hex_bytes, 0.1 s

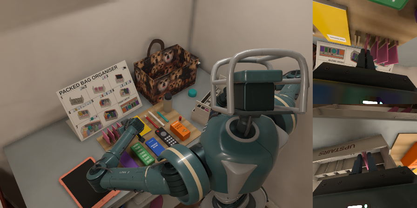R 321 1039 939, -26 95 19, -60 0 -80, 16. L -174 1033 816, -42 76 49, -77 -1 -64, 3. Base. Camera 1102, 0 72 70, 100 -1 0

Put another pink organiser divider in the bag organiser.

7FA8027ED800800800DAD7F07FE7EB800800800FFF800800800
